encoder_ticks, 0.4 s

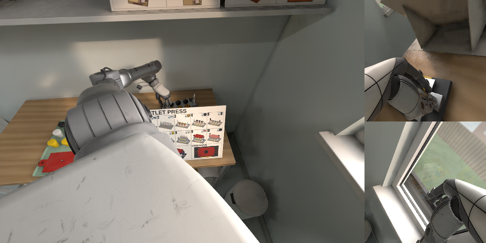R joints 90 75 -41 104 -95 101 -132, 543 -240 679, 0 0 -100, 100 0 0, 104, tips 9 -10 133, 25 112 135, 7 113 135, -11 113 131. L joints -1 66 -5 57 111 -75 -101, 356 704 67, 0 0 -100, -50 87 0, 15, tips 16 -34 134, 25 -65 135, 7 -66 135, -11 -47 60. Torso joints 898. Base. Head 58 53. Camera 94 65 788, 32 51 -80, 84 -54 0
3072,2896,1586,3227,969,3197,550,104,9,-10,133,25,112,135,7,113,135,-11,113,131,2036,2794,1986,2693,3310,1191,897,15,16,-34,134,25,-65,135,7,-66,135,-11,-47,60,898,0,0,2048,2704,2648

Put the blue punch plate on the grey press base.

3072,2896,1586,3227,969,3197,550,104,9,-10,133,25,112,135,7,113,135,-11,113,131,2035,2795,1986,2694,3309,1192,898,35,15,-25,134,25,-76,135,7,-77,135,-11,-43,69,898,0,0,2048,2704,2648
